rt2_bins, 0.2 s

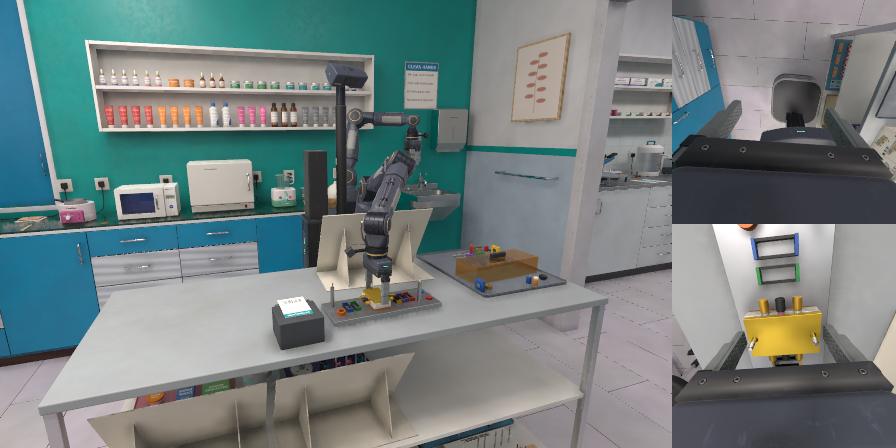R -129 -736 54, 1 -1 -100, -8 100 -1, 102. L 419 151 385, 0 0 -100, 0 -100 0, 110. Base. Camera -527 -1747 537, 25 94 -23, 97 -26 -1

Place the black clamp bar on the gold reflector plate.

0 132 129 153 128 128 140 19 128 128 128 128 128 128 0 128 128 128
